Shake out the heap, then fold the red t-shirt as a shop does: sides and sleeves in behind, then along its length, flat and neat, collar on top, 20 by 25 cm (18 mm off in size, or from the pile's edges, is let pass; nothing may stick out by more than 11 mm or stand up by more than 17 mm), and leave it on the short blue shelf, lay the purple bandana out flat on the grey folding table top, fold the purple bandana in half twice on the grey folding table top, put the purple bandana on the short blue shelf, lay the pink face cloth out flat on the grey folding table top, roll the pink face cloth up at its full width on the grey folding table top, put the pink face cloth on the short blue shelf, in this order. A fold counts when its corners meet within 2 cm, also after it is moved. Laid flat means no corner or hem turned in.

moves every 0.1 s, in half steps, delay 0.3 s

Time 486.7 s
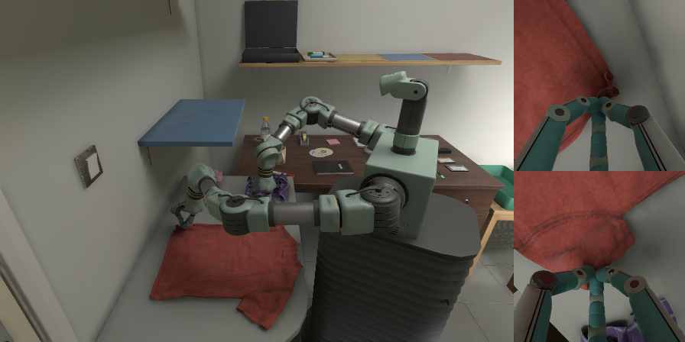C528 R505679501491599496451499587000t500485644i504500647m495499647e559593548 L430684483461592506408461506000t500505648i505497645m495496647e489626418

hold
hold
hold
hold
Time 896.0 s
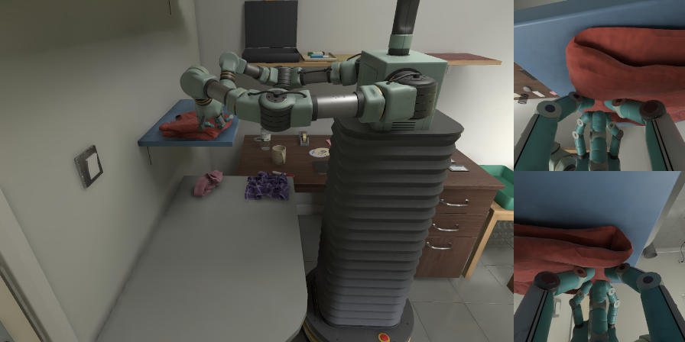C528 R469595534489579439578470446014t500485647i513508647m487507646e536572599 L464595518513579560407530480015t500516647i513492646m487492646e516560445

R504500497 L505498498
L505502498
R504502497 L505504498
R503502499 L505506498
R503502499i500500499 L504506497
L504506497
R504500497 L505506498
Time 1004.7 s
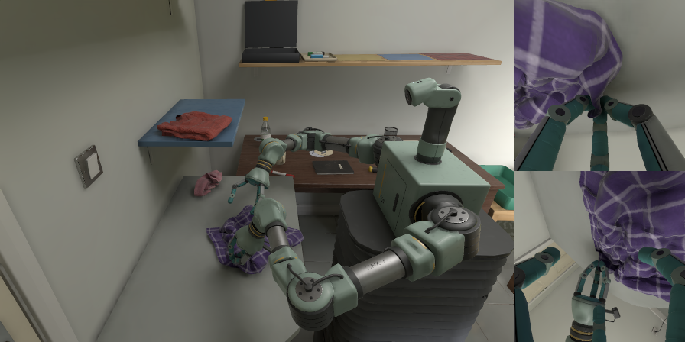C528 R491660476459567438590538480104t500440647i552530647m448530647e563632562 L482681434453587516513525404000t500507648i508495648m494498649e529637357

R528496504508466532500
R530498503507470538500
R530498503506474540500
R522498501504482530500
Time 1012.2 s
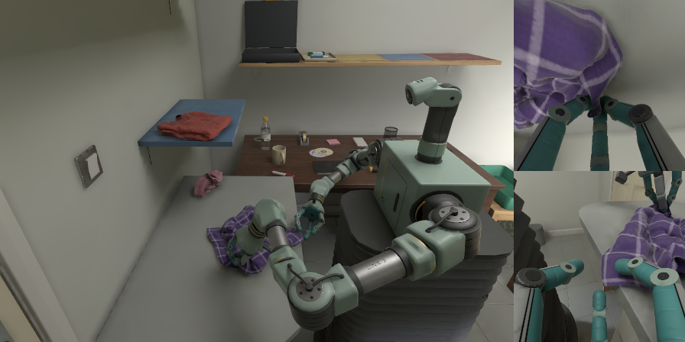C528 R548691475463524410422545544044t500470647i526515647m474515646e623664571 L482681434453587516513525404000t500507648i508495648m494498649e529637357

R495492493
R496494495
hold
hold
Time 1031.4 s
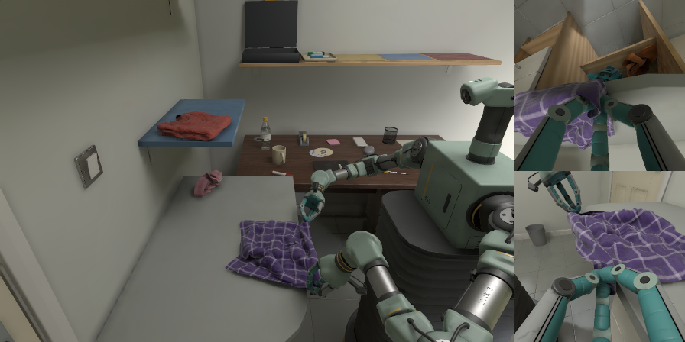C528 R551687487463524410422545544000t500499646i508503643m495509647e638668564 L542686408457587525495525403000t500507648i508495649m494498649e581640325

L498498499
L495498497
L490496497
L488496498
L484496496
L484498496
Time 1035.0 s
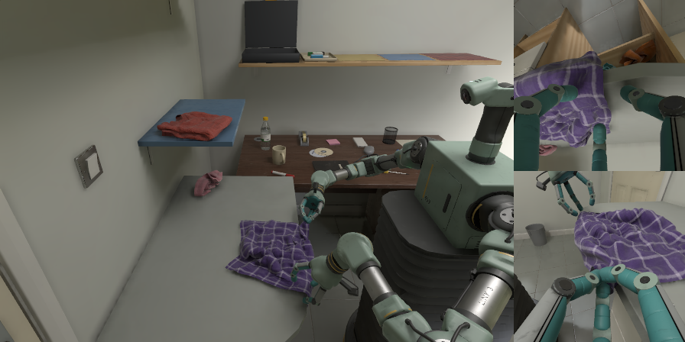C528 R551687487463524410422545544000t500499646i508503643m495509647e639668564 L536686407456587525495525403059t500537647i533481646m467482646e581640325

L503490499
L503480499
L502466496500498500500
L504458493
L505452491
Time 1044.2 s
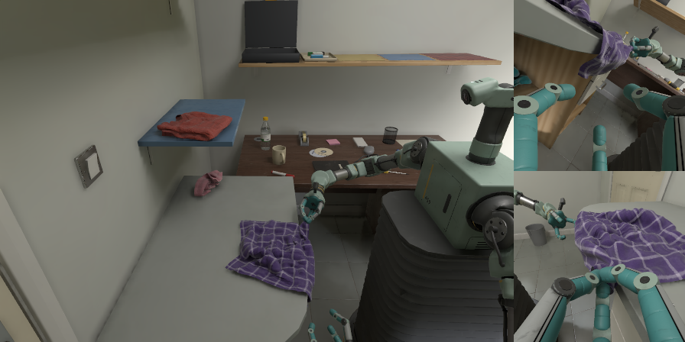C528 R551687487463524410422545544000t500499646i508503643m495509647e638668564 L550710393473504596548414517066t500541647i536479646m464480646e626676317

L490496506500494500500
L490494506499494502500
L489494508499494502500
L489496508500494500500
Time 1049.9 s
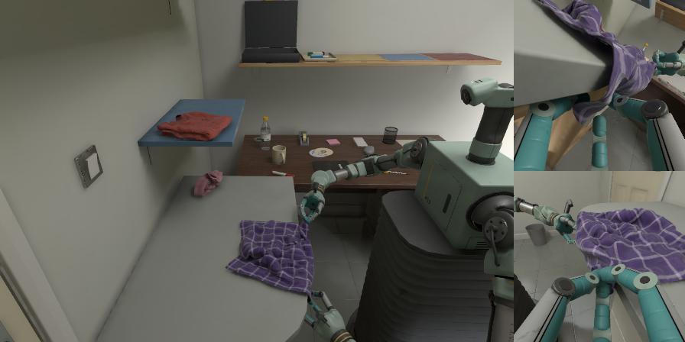C528 R551687487463524410422545544000t500499646i508503643m495509647e638668564 L540707414456503590544414525024t500517647i518489646m480489646e623685327

Lt500495500i496502500
Lt500495500i496502500m504502500
Lt500495500i496503500m504502500
Lt500494500i496503500m504502500
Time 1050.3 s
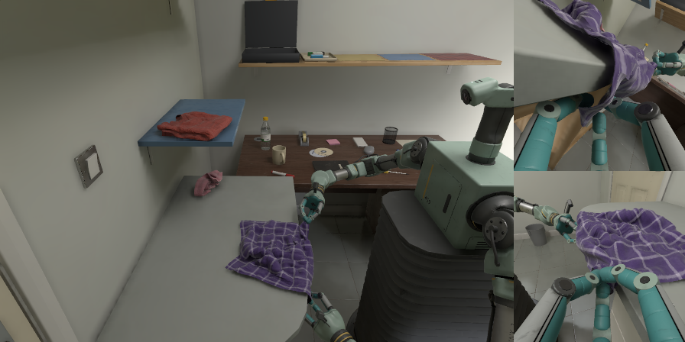C528 R551687487463524410422545544000t500499646i508503643m495509647e638668564 L540708414456503590544414525014t500511647i514492647m485491646e623685327

Lt500494500i496503500m504503500
Lt500494499i495503499m504503500
Li494504499m504503500
Lt500496498i498503498m505503500
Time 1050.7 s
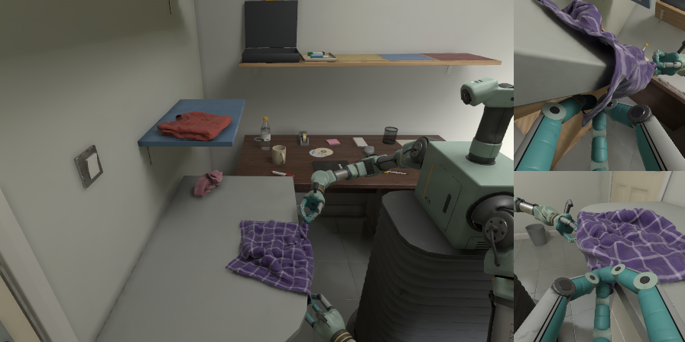C528 R551687487463524410422545544000t500499646i508503643m495509647e638668564 L540708414456503590544414525005t500506647i510494647m488493646e623685327

Li498503498
Lm506503499
Lm506504499
Lm507504499
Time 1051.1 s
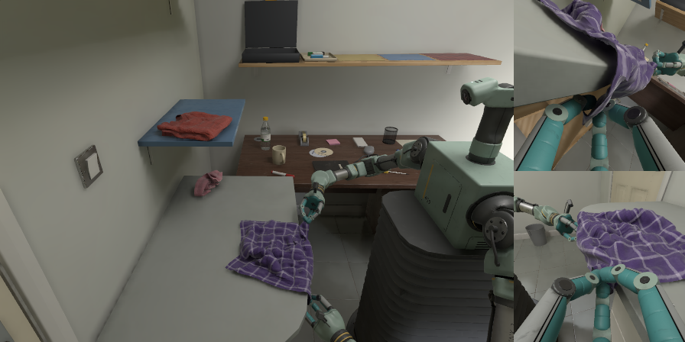C528 R551687487463524410422545544000t500499646i508503643m495509647e638668564 L540707414456503590544414525001t500504648i510493648m492495648e623685327

Lt500492496i492506495m508505495
Lt500482490i480513487m520512485
Lt500474483i470518477m529517474
Lt500472481i468520473m532519471
hold
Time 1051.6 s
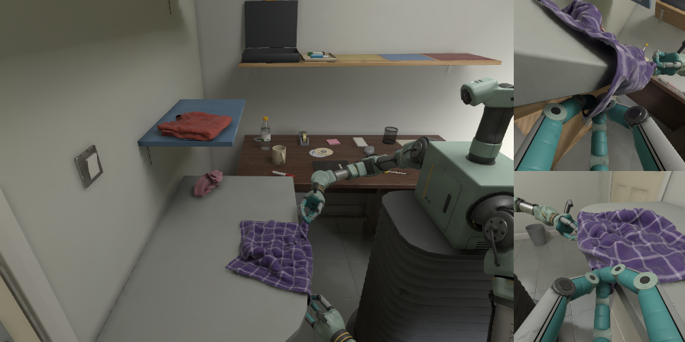C528 R551687487463524410422545544000t500499646i508503643m495509647e638668564 L540707414456503590544414525000t500505648i510493648m494496649e623685327

Lt500473481
hold
hold
R503496499 L516494500504502493500
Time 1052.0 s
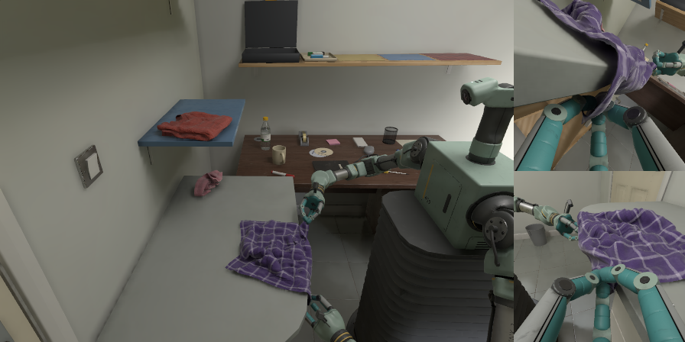C528 R551687487463524410422545544000t500499646i508503643m495509647e638668564 L540707414456503590544414525000t500503648i509493648m494495648e623685327

R503494499 L530492498506504485500
R504492500 L549484497512506474500
R507490499 L557478495515508465500
R509488500499500497500 L553474495518508459500
R511486501 L541476495518506455500e497462464
R511486501497502496500 L530476496516504454500e490462467
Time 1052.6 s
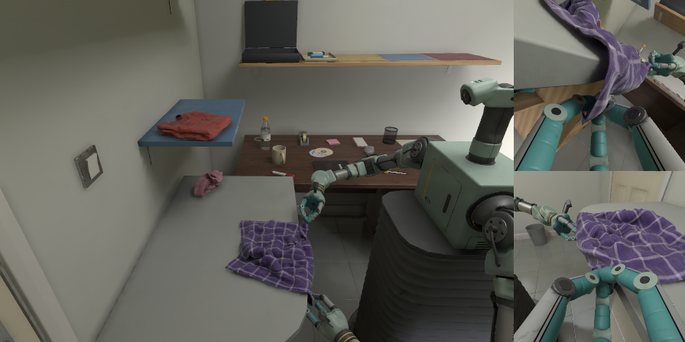C528 R551687487463524410422545544000t500499646i508503643m495509647e639668564 L543707414458504591539410522000t500503648i509493648m494495648e625683324

R509486500497502496500 L523474495516504454500e485460469
R510486499496502495500 L523470495515506456500e486462472
R509486500496502495500 L522468494515504456500
R511486501496502495500 L519466494513504455500
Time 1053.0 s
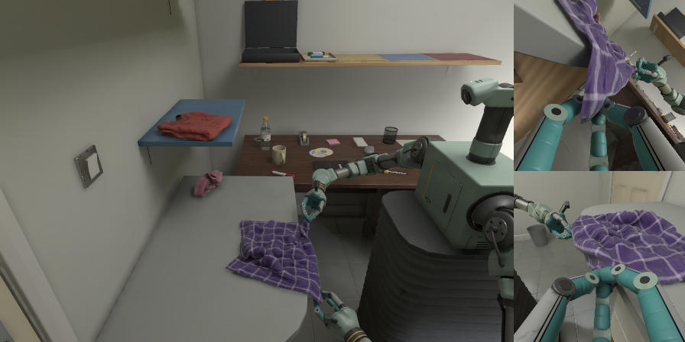C528 R552685488463524410423546544000t500499646i508503643m495509647e640667566 L551703414463505593515402511000t500503648i509493648m494495648e626677318

R509486500496502495500 L516466495514504453500
R509486500497500494500 L515464494515504456500
R507486499 L510464494515504456500
R509484500497502494500 L507464495513504455500
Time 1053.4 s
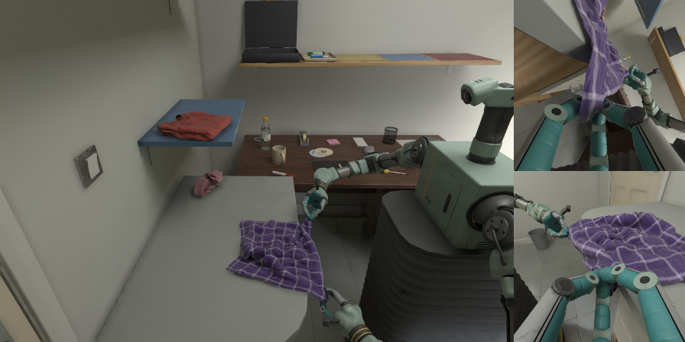C528 R553683488463523410425549544000t500499646i508503643m495509647e641666566 L555698413466506594489401503000t500503648i509493647m494495648e624671313

R509480500496502491500 L503462495514502453500
R509476500493504487500 L501460494511500454500
R508470502493504487500 L501458494511500454500
R508468502492504486500 L501458494511500454500
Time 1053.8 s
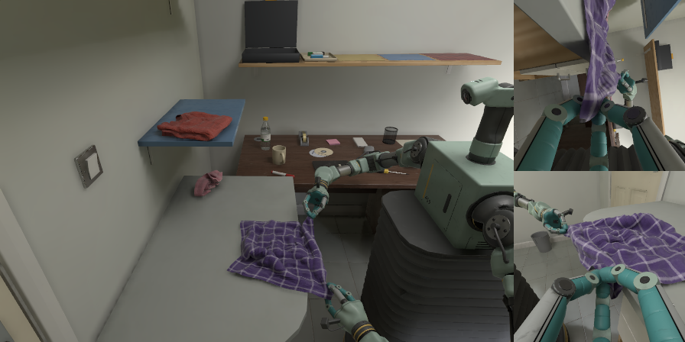C528 R554681488463523410426552543000t500499646i508503643m495509647e641665567 L556693412470507595467406496000t500503648i508493647m494495648e621664310

R509468500494504485500 L498458495511500454500
R507468499492502485500 L498456495511500454500
R506468501494504485500 L497456494510500453500
R506468501492504486500 L498454495510500453500
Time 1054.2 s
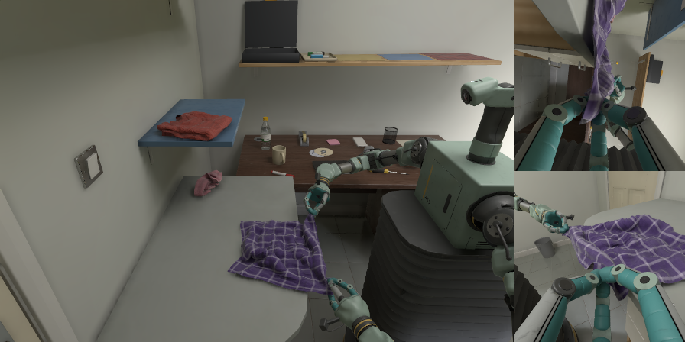C528 R556677488463522410432559543000t500499646i508503643m495509647e642662569 L557686411473508596439421490000t500503648i508493647m494496648e618657307

R506468501492504486500 L498456495510500453500
R506468501492504486500 L497456496511498454500
R506470501493502487500 L497458496511498456500
R504478500496502491500 L499468497508500468500
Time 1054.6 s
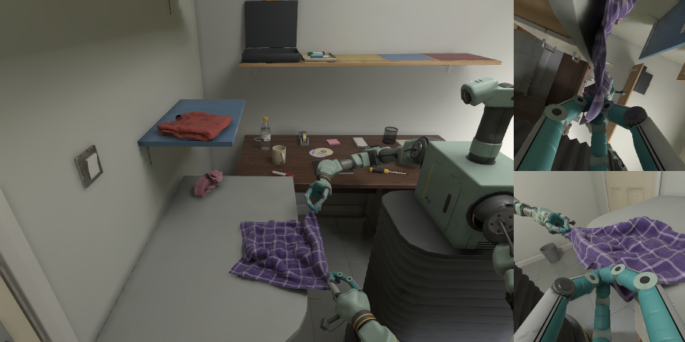C528 R556673488463522410437566542000t500499646i508503643m495509647e642659571 L556680410475510596422439486000t500503647i508493647m494496648e615650304

hold
hold
L502498501500500500500
hold
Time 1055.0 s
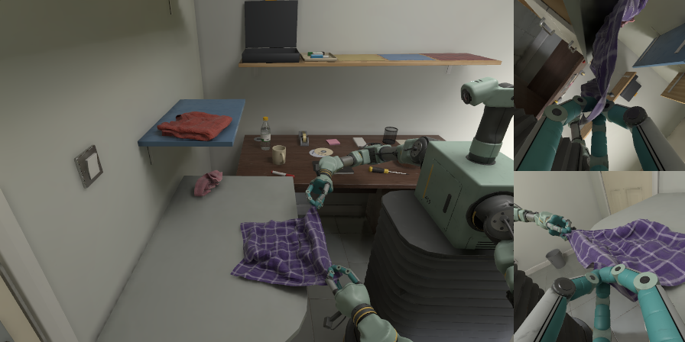C528 R557667488463521409444573540000t500499646i508503643m495509647e642656572 L555673410477511597408464482000t500503647i507492647m494496648e613644303

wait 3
R502496501
hold
hold
R502484501497502494500 L499482497503498486500
R504472502493502487500 L499466497506498469500
R504458502492504482500 L497450496508496456500
R504454500491504479500 L497446496510496453500
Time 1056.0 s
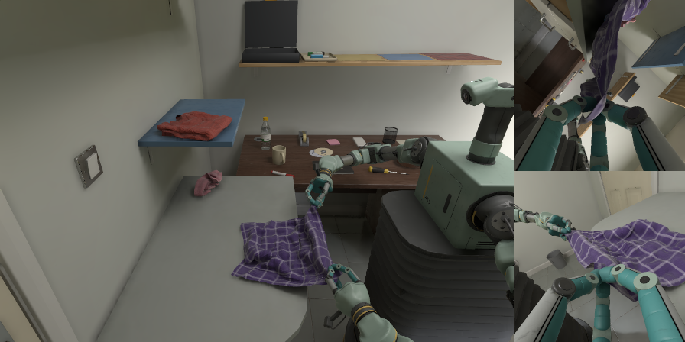C528 R557667488463521410445573540000t500499646i508503643m495509647e642656572 L555672410478510597407467482000t500503647i507492647m494496648e613644303

R504450500489504478500 L496444495510494453500
R504450500487504477500 L496444495510496453500
R504448500487506477500 L495442497510496453500e490450492
R504448500489506478500 L495442497507496454500
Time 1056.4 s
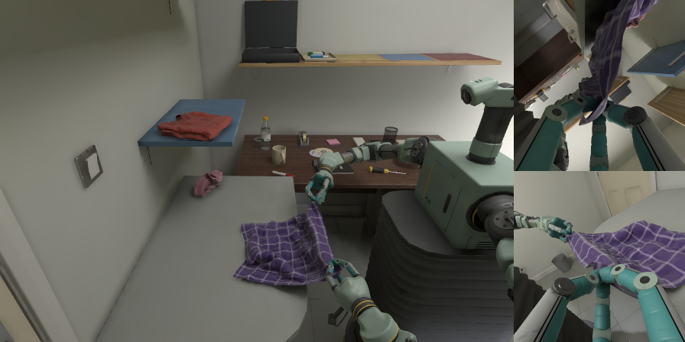C528 R557662489463520409452579537000t500499646i508503643m495509647e642653574 L555666409478511597403487480000t500503647i507492647m494496648e612638302

R504450500489506478500 L496442498507494454500
R504450500488504480500 L496444498507494454500
R504450500489504478500 L496444498510494453500
R502446501489504478500 L496442498510496453500
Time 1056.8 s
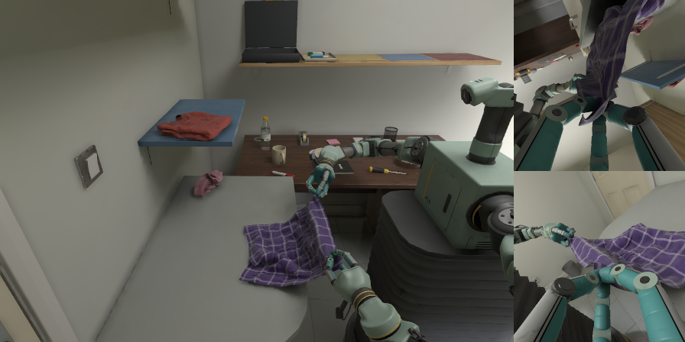C528 R558655489463519409463587533000t500499646i508503643m495509647e641648576 L554658409479512597403512477000t500503647i507492647m494496648e611630300

R502438501489504478500 L496432498509494455500
R502430501490504481500 L498422499507494458500
R503422499492504482500 L498414499505492462500
R501420498492504482500 L498412499505492462500
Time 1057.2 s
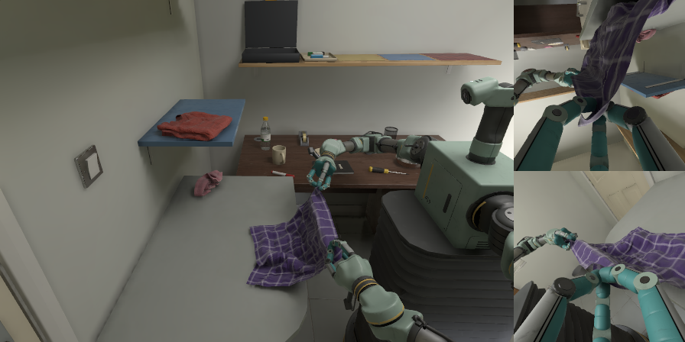C528 R558646489463518409475592529000t500499646i508503643m495509647e641643577 L553649408479514597411538475000t500503647i507492647m493496648e610623300

R500420500492504482500 L498410499505492462500
R497420501492504482500 L498410499507492463500
R499418502493504483500 L498410499506494464500
R498416499494504485500 L500410500507494467500
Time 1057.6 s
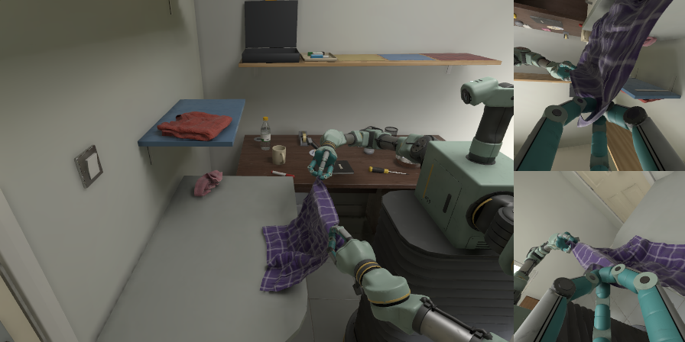C528 R558633489463518409488597523000t500499646i508503643m495509647e639638578 L552635408479515596426561474000t500503647i507492647m493496648e611615299

R500414500495502488500 L498410499505494473500
R498412499 L497412501503494481500
R497412501497500494500 L497412501502496488500e501448510
R497414501 L497414501503496490500e500448512
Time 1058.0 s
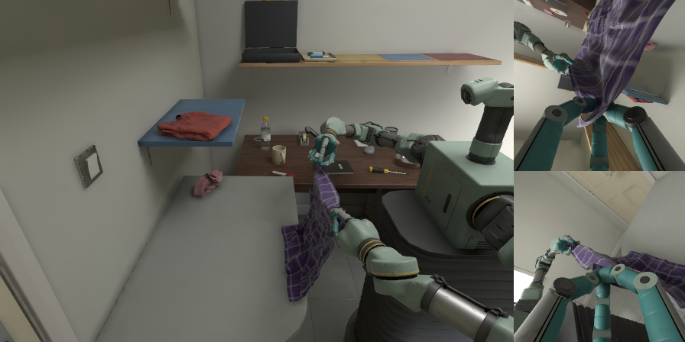C528 R557620489463518409499598520000t500499646i508503643m495509647e635633578 L551620408478517596441576473000t500503647i506492647m493496648e612606299

R497426501 L498424499503496490500
R500442500498502499500 L498440499
R501464498 L502464501
L502482501501500498500
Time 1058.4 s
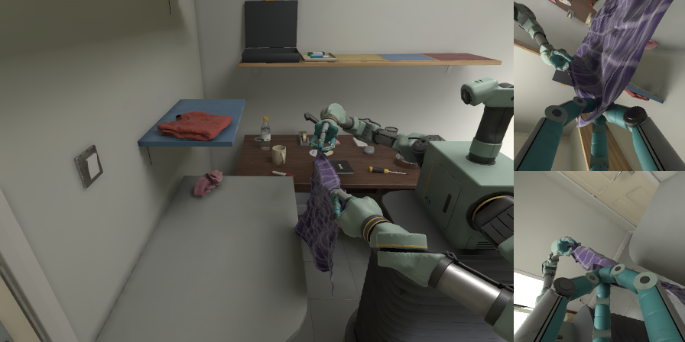C528 R556606489463518409503598518000t500499646i508503643m495509647e629629577 L551606408477518596450582473000t500503647i506492647m493496648e612597301

R501492498500500500500
hold
R502498501
hold
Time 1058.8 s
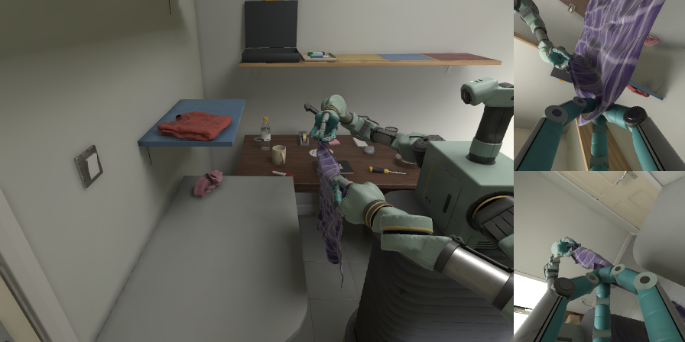C528 R556598489462517409504598517000t500499646i508503643m495509647e626627577 L550598408477518596453584473000t500503647i506492647m493496648e613593301

hold
hold
R503498499
hold
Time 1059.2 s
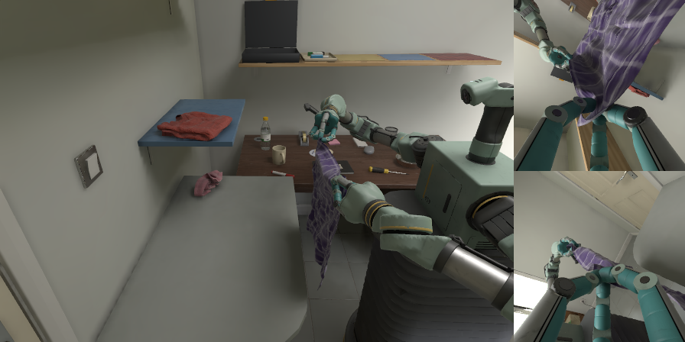C528 R556598489463517409504598517000t500499646i508503643m495509647e626627577 L550598408477517596453584473000t500503647i506492647m493496648e613593302

hold
hold
hold
hold
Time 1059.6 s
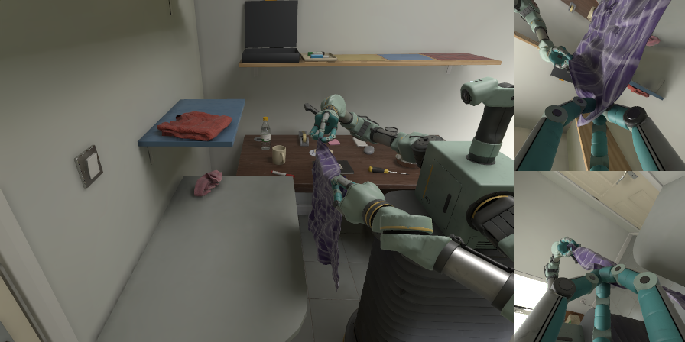C528 R556598489463517409504598517000t500499646i508503643m495509647e626627577 L550598408477517596453584473000t500503647i506492647m493496648e613593301

hold
hold
hold
hold
